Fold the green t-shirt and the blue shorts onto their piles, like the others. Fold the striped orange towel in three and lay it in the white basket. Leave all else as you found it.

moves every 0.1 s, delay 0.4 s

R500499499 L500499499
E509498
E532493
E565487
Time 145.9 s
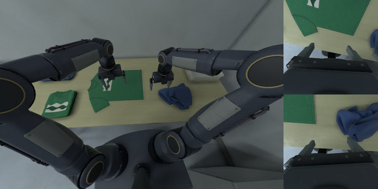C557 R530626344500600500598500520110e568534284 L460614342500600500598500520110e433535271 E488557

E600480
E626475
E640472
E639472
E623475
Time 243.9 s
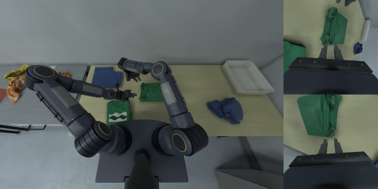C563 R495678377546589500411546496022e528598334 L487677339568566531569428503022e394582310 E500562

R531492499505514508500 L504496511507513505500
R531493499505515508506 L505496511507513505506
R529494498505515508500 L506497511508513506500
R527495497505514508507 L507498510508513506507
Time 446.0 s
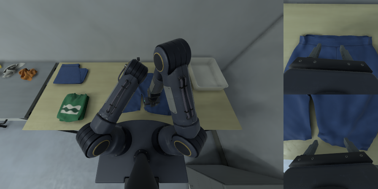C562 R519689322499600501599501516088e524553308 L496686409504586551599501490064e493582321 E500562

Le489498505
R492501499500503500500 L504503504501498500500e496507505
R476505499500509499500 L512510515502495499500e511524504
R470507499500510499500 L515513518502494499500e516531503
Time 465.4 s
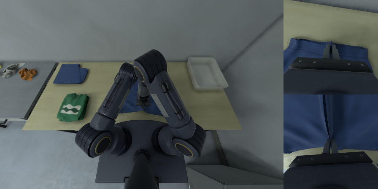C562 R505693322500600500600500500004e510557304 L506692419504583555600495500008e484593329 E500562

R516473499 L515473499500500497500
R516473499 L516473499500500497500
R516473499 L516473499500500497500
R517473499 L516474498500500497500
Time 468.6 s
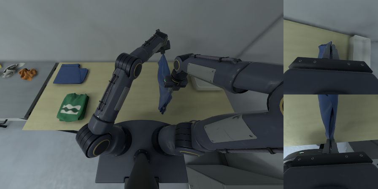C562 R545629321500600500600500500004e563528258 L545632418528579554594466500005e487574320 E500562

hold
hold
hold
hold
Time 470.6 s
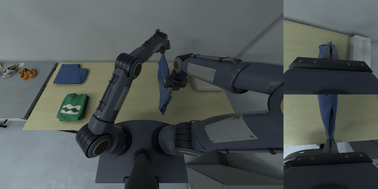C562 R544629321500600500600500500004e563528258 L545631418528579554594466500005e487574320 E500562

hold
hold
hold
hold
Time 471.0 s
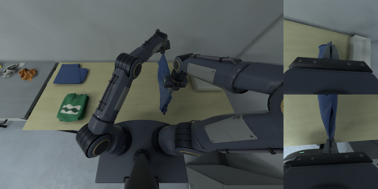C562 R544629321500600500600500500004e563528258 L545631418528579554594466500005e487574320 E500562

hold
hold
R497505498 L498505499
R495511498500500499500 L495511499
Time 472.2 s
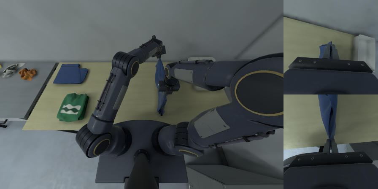C562 R537641321504600500600496500004e546528266 L537644418529579554594466500005e482573322 E500562

R474515499501500498500 L474514499500500499500
R475515498501500498500 L474514499500500499500
R475515498500500498500 L475515499500500498500
R475515499500500498500 L475516499
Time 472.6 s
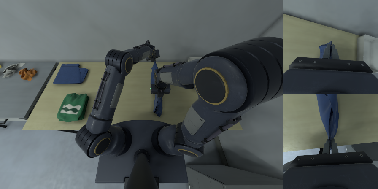C562 R527649321508600499600492500004e534530271 L528651418530578554593464500005e476571324 E500562

R475516499500500498500 L475516500500500498500
R475517499500499497500 L476515499500500498500
R476518499500500497500e468517504 L476516499500500497500
R477517499501500497500e470517503 L477516499
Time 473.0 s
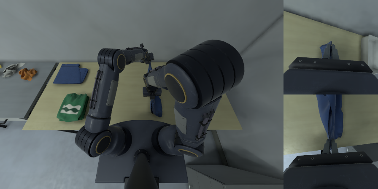C562 R517655321511599500599489500004e522535275 L517658418532578554593462500005e468572326 E500562

R477517499501500498500e473517503 L476516499500500498500
R477517499500500498500 L477516499501500498500
R477517499500500498500 L477516499500500498500
R477517499500500498500 L477516499500500498500
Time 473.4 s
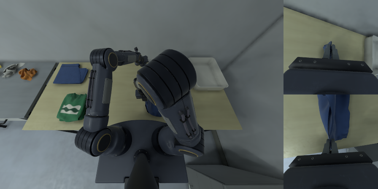C562 R507663321516599500599484500004e509541277 L507665418534577554591459500005e458574329 E500562

R477517498500500497500 L477516499500500497500
R477518499500500497500 L478516499
R476518499500499497500 L477516499500500498500
R478518499500499498500 L478516499500500497500
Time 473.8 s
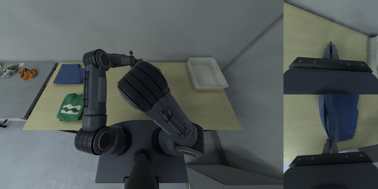C562 R497671321519598500598481500004e499549278 L497672419536576554590457500005e448579332 E500562

R478518499501500497500 L477517499500500497500
R478518499501500497500 L478516499501500497500
R478517499500500496500 L478516499501500497500
R478518499500500496500 L478517499500500496500
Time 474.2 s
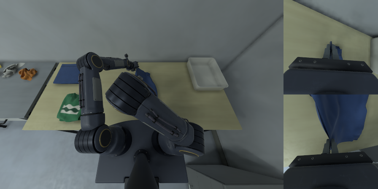C562 R487679321523597500597477500004e490558278 L487680419539574554589454500005e436586333 E500562

R478518499500500496500 L478516500500500496500
R478518499500500496500 L478516499500500496500
R479518499500500496500 L479517498500500496500
R480518499500500496500 L479517499500500496500
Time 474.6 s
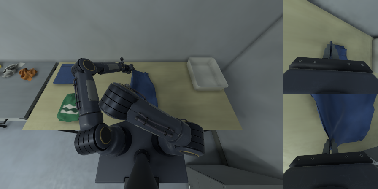C562 R477687321529596500596471500004e482569277 L478687419542572555586450500005e424595332 E500562

R483515499500500497500 L484513499500500496500
R488510499501500497500 L488509499500500497500
R494505499 L494504499
hold
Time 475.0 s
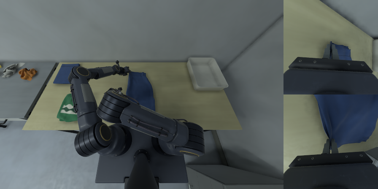C562 R468695321535594500594465500004e476581277 L469695419546570554583445500005e414607330 E500562

hold
hold
L501499499
hold
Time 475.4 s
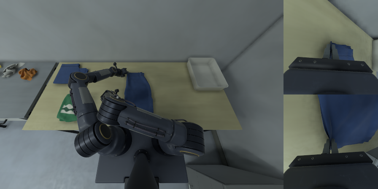C562 R465698321538593500593462500004e474586276 L465697419548569554582442500005e411612328 E500562

R502499500 L502499499
R503500500 L503499499
hold
R501499500
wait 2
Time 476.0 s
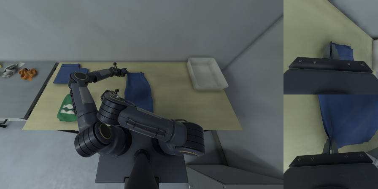C562 R465698321537593500593463500004e474586277 L466697419548569554582443500005e411612328 E500562

hold
R500501499 L500499499
R499502499 L499500499
R498504499 L498501499
R497504499 L498502499
R497504499 L498502499
R497503499500500500512 L498501499500500500510
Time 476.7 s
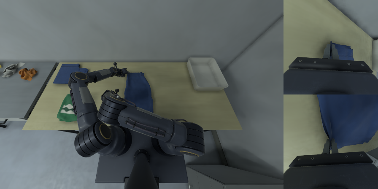C562 R465698321537593500593463500004e474586277 L466697419548569554582443500005e411612328 E500562

R497502499 L498500499
R496500499500500500518 L497499499500500500515
R496500499 L496499499
R496500499 L496498499
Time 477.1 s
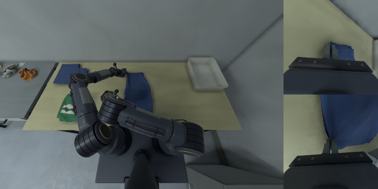C562 R464700321538593500593462500004e473589277 L464699419548569554582443500005e410613328 E500562

R496500499 L496499499
R496499499 L496499499
R496499499 L496499499
R495499499 L496498500
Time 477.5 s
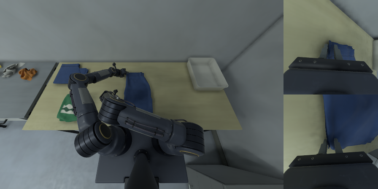C562 R462700321538593500593462500022e473590277 L463699419548569554582442500020e409614327 E500562

R494499499 L494498500
R492499499 L493499499
R488499499 L489499499
R484499499 L485499499
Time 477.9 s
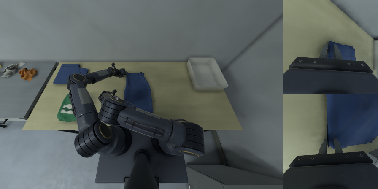C562 R459700321538593500593462500022e473591277 L461699419548569554582442500020e408614327 E500562

R485499500500499501500 L483498499
R487496500499499502503 L484496498500500500504
R491491499499498503500 L487491498
R495485499499498504504e501489497 L491487497501500500507
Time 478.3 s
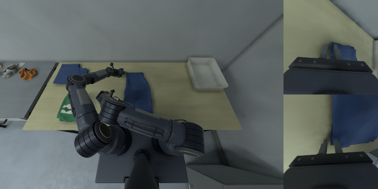C562 R454700321538593500593462500022e472594278 L456698419548569554582442500020e406615325 E500562

R498481499499498504500e502485496 L494484497
R499481499500498503500e504483497 L496485497
R500485499500498502500e504487500 L498487498
R500489499e502493501 L499491497
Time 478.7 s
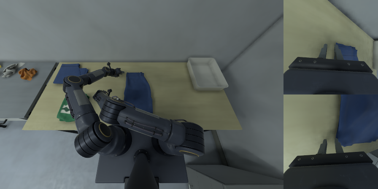C562 R450697321534594500594466503026e473592277 L450696418548568554582442500027e402613323 E500562

R501494499e501497500 L500495498
R501497499
hold
hold
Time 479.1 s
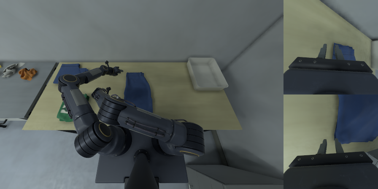C562 R449691321531595500595469505026e474586277 L448691417548568555582442500027e400609322 E500562

R507496502499497502503 L500495498500503503503
R515492504498494503508 L498491497500506505507
R524487507498490505500 L497487495501509508500e499491499
R530485510498487506512 L495485492501511510506e499486498
R534485512497486507500 L496485488501512511500
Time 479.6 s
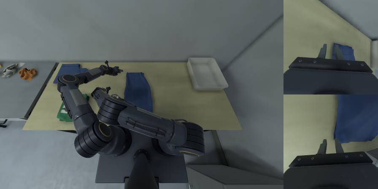C562 R449690321531595500595469505026e475585277 L448691417548569554582443499027e401608322 E500562

R535487513497486506505 L498487487501513511505
R537490515497486506500 L499490485501513511500
R536493514497486506503 L501492484501513510503
R532496513497486505500 L502495485501514510500
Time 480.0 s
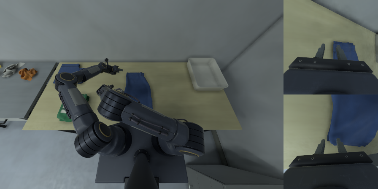C562 R460685325524597501595477521038e482572281 L446685415547574549587453487038e400602321 E500562

R526497511498486505503 L503497485500515509503
R523499511499487504500 L503498484500514508500
R523499511500487504503 L503498483500514508504
R524499512500487504500 L504499480500515509500
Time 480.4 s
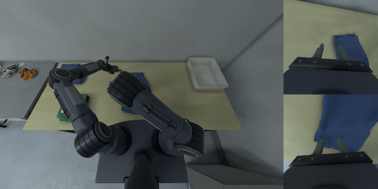C562 R474682331515599500590487541046e493562290 L446682409544580541589467470046e401595320 E500562

R524499512500487504504 L505499478500515509503
R524500513500487503500 L506499477500515508500
R524500513500486504503 L506499476500515508503
R523499513500486504500 L506499476500515508500
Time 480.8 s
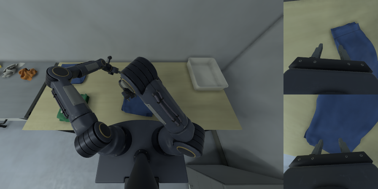C562 R484681336508600501581493558052e503558298 L447681403541585533584478451053e401591319 E500562

R523499512499487504503 L506499476500514508503
R521499511499487504500 L506499475500514508500
R520499511500487504503 L506499476500515508503
R517499510500487504500 L506499478500515508500
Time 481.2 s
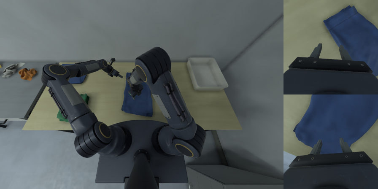C562 R494682342502600502568497573059e515556306 L449681393537590524574488434059e402585318 E500562

R516500509500487504503 L505500478500515508503
R516501509500486503500 L507501477500515507500
R517502509501486503500e521504510 L510502475499516506500
R517504510502487502500e519506510 L510504474499515506500
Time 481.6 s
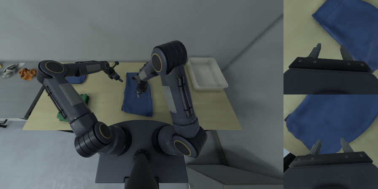C562 R502681347496600501552501585065e527556313 L451681383531594517559496419065e404580317 E500562

R517506510502487502505e521508511 L511506473499516506505
R516509509501486502500e521511513 L513509474499516505500
R514511508501486503500 L514511475498516505500
R511514507502487503500 L514513476498516505500
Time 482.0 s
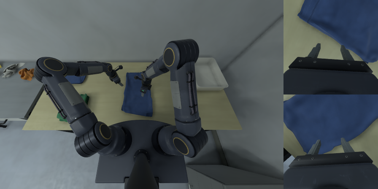C562 R508682351492600500534503594068e537557317 L454682374524596511540500408068e406576316 E500562

R509514506502487502504 L514514478499515505504e509507509
R506512503501489501500 L512512482499513504500e509508509
R503508501501492501500 L509508487499509502500
R501504500 L505504493500505501500
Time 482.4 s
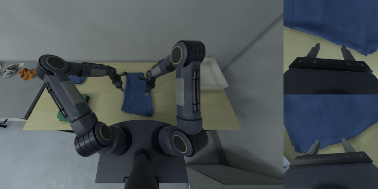C562 R514687355488599500515502599073e545562322 L459687363519598504517501401073e410575319 E500562

hold
hold
hold
hold
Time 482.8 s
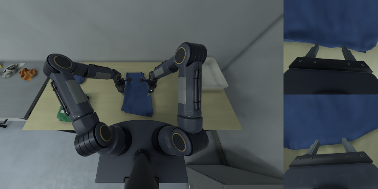C562 R516691356486599500500500600077e549566325 L463691357514599500500500400077e413577321 E500562

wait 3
R499503499 L501502499
R499507499 L503506498
R498511499 L505511498
R498514499 L506514497
R499516498 L505516498
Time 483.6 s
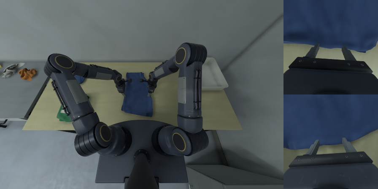C562 R516692357486599500500500600077e548566325 L463692357514599500500500400077e413577322 E500562

R500516498 L503516498
R500513498 L502513498
R500509499 L501509498
R501504499 L501504499
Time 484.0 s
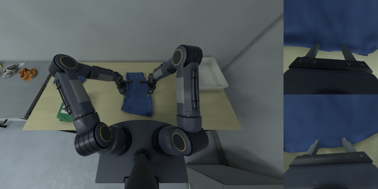C562 R515698356486599500500500600077e547570327 L465698356514599500500500400077e415581324 E500562

hold
hold
R500500499
R500500499500500500493 L500500499500500500493
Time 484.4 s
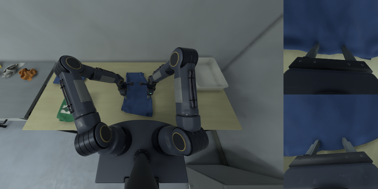C562 R515702356486599500500500600077e546574329 L465702356514599500500500400077e417583326 E500562

hold
hold
R500500500500500500504 L501501499500500500504
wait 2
R500500499500500500493 L500500499500500500493
hold
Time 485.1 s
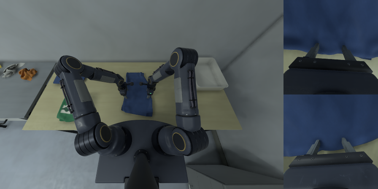C562 R515702356486599500500500600070e546574329 L465702356514599500500500400071e417583326 E500562

L501500499500500500493
hold
R500500500500500501504
hold
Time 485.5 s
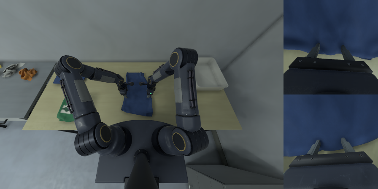C562 R515702356487599500500500600071e546574329 L465702356514599500500500400071e417583326 E500562

R501500499
hold
hold
R500500499500500500497
